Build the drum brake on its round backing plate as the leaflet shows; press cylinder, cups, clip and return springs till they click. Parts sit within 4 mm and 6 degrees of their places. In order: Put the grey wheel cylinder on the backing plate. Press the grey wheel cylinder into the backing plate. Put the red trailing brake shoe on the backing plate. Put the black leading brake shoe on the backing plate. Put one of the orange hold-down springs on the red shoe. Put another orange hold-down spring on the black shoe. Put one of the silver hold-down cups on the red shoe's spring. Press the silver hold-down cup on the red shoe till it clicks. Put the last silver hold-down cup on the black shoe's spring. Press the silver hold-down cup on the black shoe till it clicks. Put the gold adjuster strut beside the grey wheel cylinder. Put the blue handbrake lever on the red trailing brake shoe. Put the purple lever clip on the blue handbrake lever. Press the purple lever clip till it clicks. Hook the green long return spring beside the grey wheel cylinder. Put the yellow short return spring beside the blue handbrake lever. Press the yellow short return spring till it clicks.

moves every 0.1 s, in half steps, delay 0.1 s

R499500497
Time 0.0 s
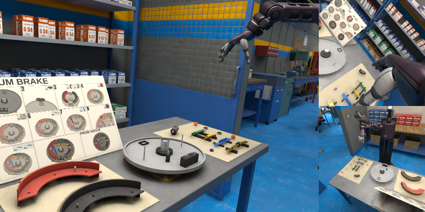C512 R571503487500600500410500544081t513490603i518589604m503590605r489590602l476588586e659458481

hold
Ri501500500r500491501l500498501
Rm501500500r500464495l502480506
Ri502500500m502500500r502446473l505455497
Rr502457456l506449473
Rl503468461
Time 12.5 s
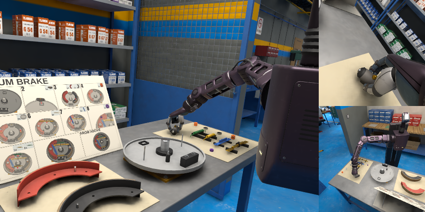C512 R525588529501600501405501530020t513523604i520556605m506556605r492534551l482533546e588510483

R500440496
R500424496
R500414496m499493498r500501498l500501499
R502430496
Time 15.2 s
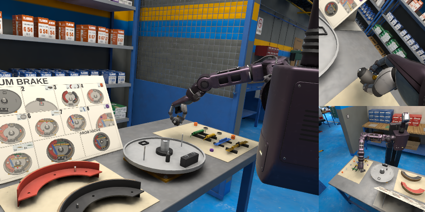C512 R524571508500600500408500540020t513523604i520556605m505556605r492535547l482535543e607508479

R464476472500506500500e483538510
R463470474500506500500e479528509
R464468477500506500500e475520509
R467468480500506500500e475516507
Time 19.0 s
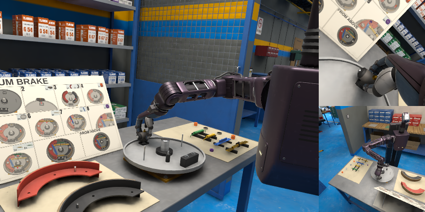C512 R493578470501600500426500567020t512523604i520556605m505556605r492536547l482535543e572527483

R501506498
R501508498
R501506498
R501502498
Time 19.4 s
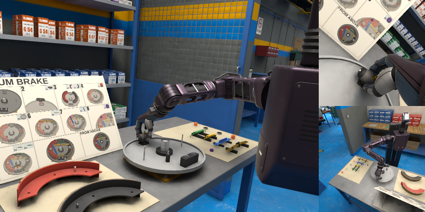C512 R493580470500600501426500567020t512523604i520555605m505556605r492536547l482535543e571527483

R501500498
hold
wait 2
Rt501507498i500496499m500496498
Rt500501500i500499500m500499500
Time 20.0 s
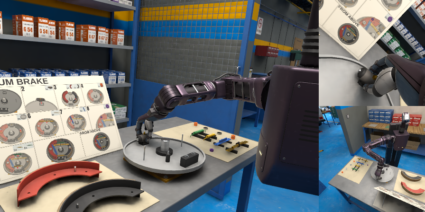C512 R493580470500600501426500567020t512523604i520555605m505556605r492536547l482535543e571528483

Rt500498500i500502500m500502500
Rt500497500i500505500m500504500
Rt500496500i500505500m500505500
Ri500503500
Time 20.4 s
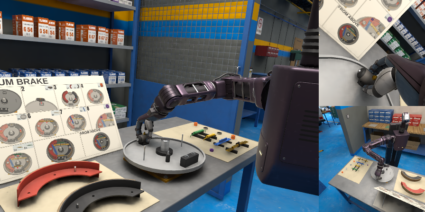C512 R493580470500600501426499567025t512520604i520558605m505558605r492536547l482535543e571528483

Rr500499501l500499502
Ri500501500r500498505l501498504
R501488498r500499504l500499503
R501466498497498501500r500499503
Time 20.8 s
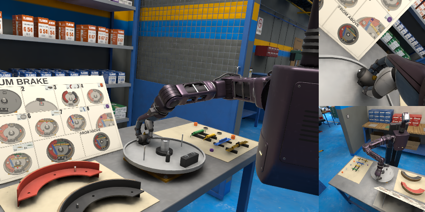C512 R493580470500600501426499567032t512517605i520561605m505562605r492535548l482534545e571528483

R501460498t501506500i500495500m500495500r500499505l500500504
R501476498i500490500
Ri500495500m500495500
Rt500505500i500495500m500495500
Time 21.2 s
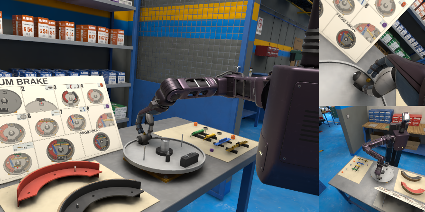C512 R493574470500600500426500567024t513521605i520557605m505558605r492533554l482533549e573526483

Rm500495500
Rt500502500i500499500m500498500
Rt501509497i499494498m500495498r500500499l501500499
Rt500501500i500499500m500499500r499500500l501500500
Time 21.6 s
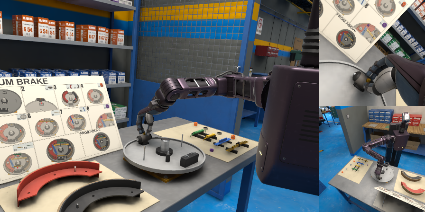C512 R493574470500600500426500567015t513525605i520552605m505553605r492533555l482533550e572526483

R499502497t501510497i499495499m500495498r500500499l500500499
R499510497t502521491i498490496m500490495r500500498l500500498
R501516498t504533481i497483492m499483491
R501520498t505534479i497484492m499484491r500500497l501500498
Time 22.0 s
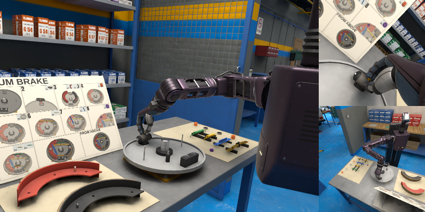C512 R493575470500600500426500567005t513530603i519548604m505549604r492533554l482533549e572526483

R503526499t503531481i498483492m499488494l501500498
R502532501t501524487i498487494m499489495r500500498
R500534500r500500498l500500498
Rt500523486i497487494r500500498
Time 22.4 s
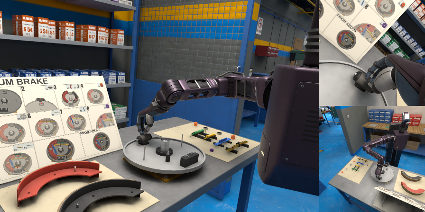C512 R493575469497600500426498567000t517537601i520546604m504541600r492533551l483533546e573526483

hold
Rt501525485i497486494r500501498l500501499
hold
R499532502
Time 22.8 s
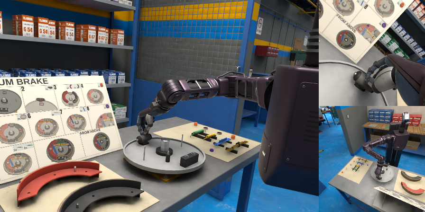C512 R493575469497600500426498567000t517538601i520547603m504536597r492533549l482533545e573527483

R500520504t499517491i501490496m500503502r500500501l500500501
R500508504500500494500t497499500i504500500m501511506l500500502
R500496504t495487504i503506502m501518508r500500504l500499503
R496484498t494484504i502509502m501520508r500500504l501498503
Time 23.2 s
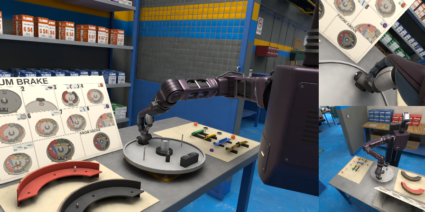C512 R493575469498600500426499567000t518538601i518547603m504537598r492534549l482534545e573526483

R480464481499500497500t493481504i501511502m501522507l501498503e469474496
R459448457499500497500t497489501i501506501m501510502
R439458437499500497500t500497500m500502500r500500502l500500501
R428482421498500495500m500497499
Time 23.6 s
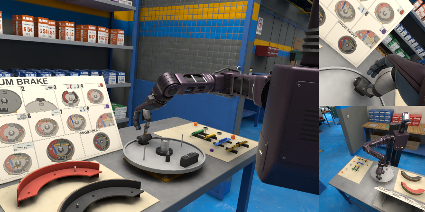C512 R489569466500600499426500567026t512520605i520557606m505560606r492534553l483532549e567523482

R421496418496500494500t501502500i500499500l500501501e391436456
R423500419496500494500e398434448
R423500419495500496500e401442436
R422502416493500495500e405450427
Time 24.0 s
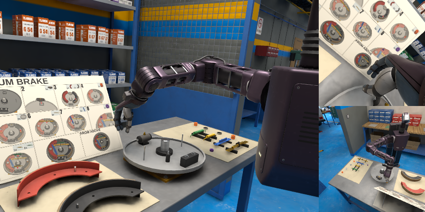C512 R474567451504600497426505567024t512521605i520557606m505557605r492534555l482533550e546512474

R422506416493500495500e407456415
R423504419496500494500e418478415
R423506419496500494500e423500413
R423508419495500496500e429508409
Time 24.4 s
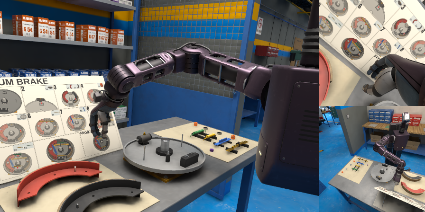C512 R457568434509599493426511567023t512521605i520557606m505557605r492534555l482533550e527503458

R422506416494500498500e434514402
R424506417495500496500e441522394
R429506424
R439508437498500499500
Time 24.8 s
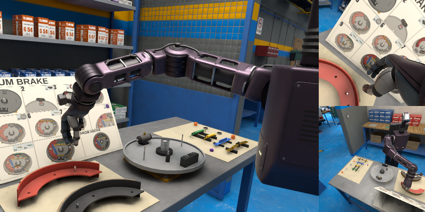C512 R442569418513599489427517566023t512521605i520557606m505557605r492534555l482533550e513506437

R463516459
R483522478
R496518494500500500500
hold
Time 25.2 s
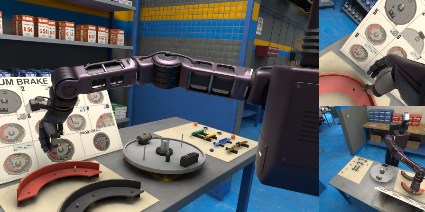C512 R433572408513598488427518566023t512521605i520557606m505557605r492534555l482533550e507513423

hold
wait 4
R503498499
hold
hold
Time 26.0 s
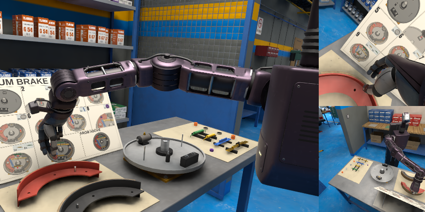C512 R433573408514598488427518566023t512521605i520557606m505557605r492534555l482533550e507514423

R503500499
hold
R503502499
R503512499
R503526499
R501540498
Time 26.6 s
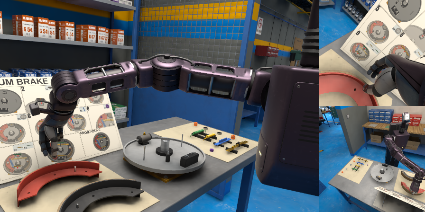C512 R433575409514598488427518566023t512521605i520557606m505557605r492534555l482533550e507514423

R501546498t500505500i500493500m500495500
R501538498
R503526499t500505500i500493500m500494500
R501512498t500505500i500493500m500494500
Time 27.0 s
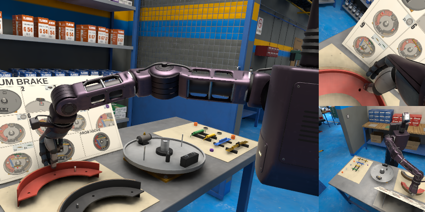C512 R433583409514598488427518566014t513525605i520551606m505553606r492534555l482533550e507519422

R501506498t500505500i500493500m500494500
Rt500505500i500493499m500494500
Rt500501500i500497499m500494500
Rt501509497i498492497m500496498
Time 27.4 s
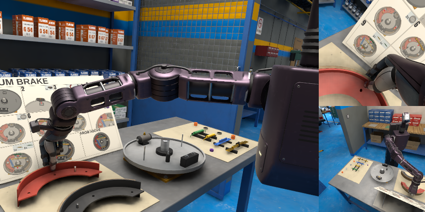C512 R433584409514598488427518566005t513528605i521546607m505547606r492534555l482533550e507521422

Rt503525489i496485494m499490494r499500499l500500498
Rt505538478i494479490m498484489r500500497
Rt506540474i492477488m498482488
Rt506540474l501500498
Rr500500498
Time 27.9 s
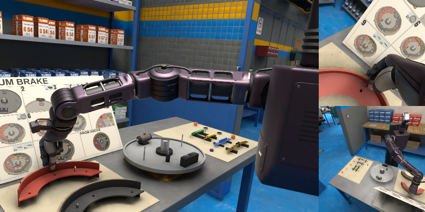C512 R433584408514598488427518566002t513530605i521544606m505545605r492534552l482533548e507521422

Rr500500498l501500498
R503488499
R503474499r499500498l500500498
R504446500500498500500
R513422501500492500500e507444525
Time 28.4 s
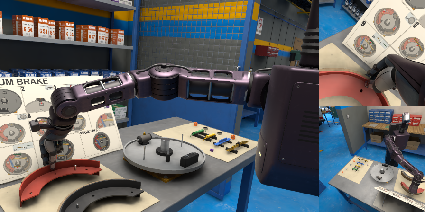C512 R433583409514598488427518566002t513530604i521544606m505545605r492534550l483533546e507520422

R531410508500480500500r500501498l500501499
R554420520498462499500
R572440525498450499500
R577456527498444499500
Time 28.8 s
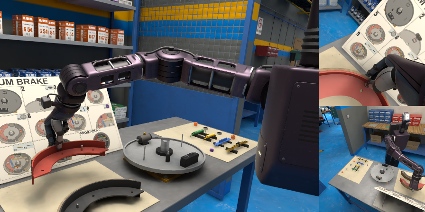C512 R438568410515598491419517556002t513530604i521544606m505545605r492534548l482534544e511507433

R575466524499442497500r500501499l500501499e557474588
R569474522501442498500e554482574
R568480519501442498500e556488568
R568484519499442497500e556498564
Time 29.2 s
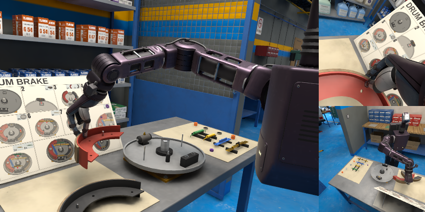C512 R453561416517598497404517520002t512530604i521544606m505545605r492535547l482535543e523501452

R567486521499442497500e558506560
R567490521498442499500e557510556
R569494522500442500500e559512552
R572496520501442498500e558514547
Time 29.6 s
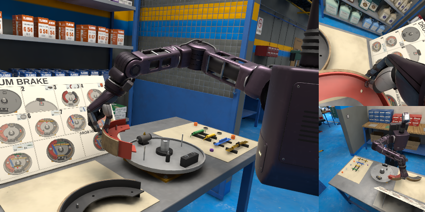C512 R466559421517598504403517481002t512530604i521544606m505545605r492535547l482535543e534501464

R575496522501442498500e560518544
R580498526499442497500e563518541
R578506525499448497500
R571518522501456498500
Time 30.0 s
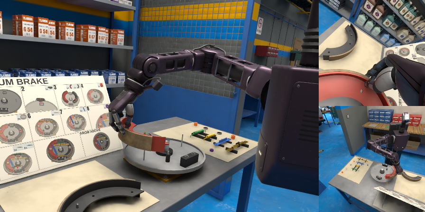C512 R481559426514598511419518444002t512530604i521544606m505545605r492535547l482535543e547504474

R550528514501468498500
R524532505501484498500
R507526499
hold
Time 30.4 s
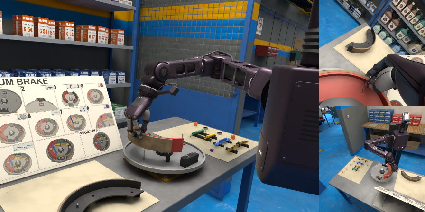C512 R492564430512598513434518427002t512530604i521544606m505545605r492535547l482535543e555509478

hold
hold
hold
hold
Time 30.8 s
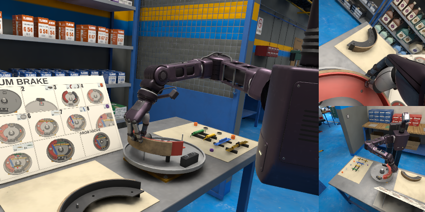C512 R492566430512598513434518427002t512530604i521544606m505545605r492535547l482535543e555510478

R500500496503508499500
R498502495503516497500
R499504493
R500504496501506498500
